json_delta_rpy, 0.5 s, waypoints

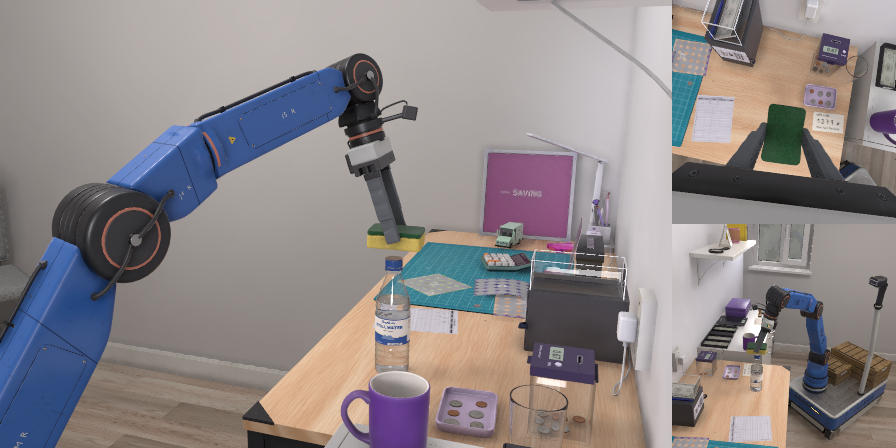R 1052 131 264, 24 -20 -95, -65 -76 -1, 61. Camera 474 -866 536, 41 89 -22, 91 -42 0

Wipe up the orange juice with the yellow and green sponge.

{"arm": {"position": {"x": -3.9, "y": -2.6, "z": -1.4}, "rotation": {"roll": -0.1, "pitch": 0.9, "yaw": -0.1}, "grip": 0.45}}
